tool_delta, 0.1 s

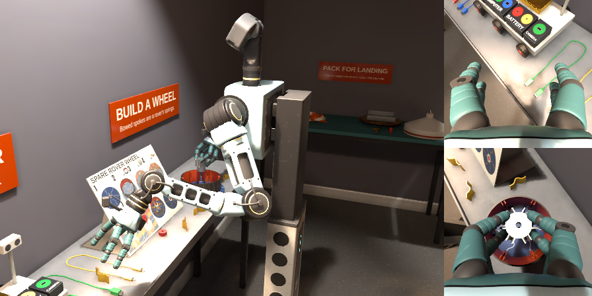R -82 611 1732, -49 77 -40, -64 -1 77, 25, tips 19 -19 129, 19 21 129, -19 27 131, -19 -26 131. L -299 586 917, -51 74 -43, -47 17 86, 112, tips 19 66 131, 19 -66 131, -19 -66 131, -19 66 131. Base. Camera 762, 1 30 95, 100 -2 0

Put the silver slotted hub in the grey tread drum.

R495500507500500500485t500523489i500466482m500457477r500541478 L500500500t500500500i500500500r500500500 B500500500
